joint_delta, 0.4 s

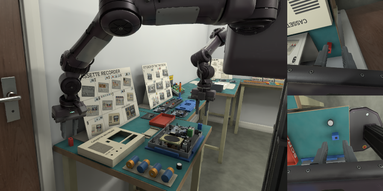R joints 84 61 -123 138 -64 -30 72, 241 -210 872, 0 0 -100, -100 3 0, 34. L joints 87 34 -120 59 -48 11 103, 636 290 855, 19 -8 -98, 33 94 -1, 30. Torso joints 791. Base. Camera 63 758 1183, 46 -86 -24, -88 -48 3

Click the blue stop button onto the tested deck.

R500500500501500499501500 L480441499407496532486500 B500500500
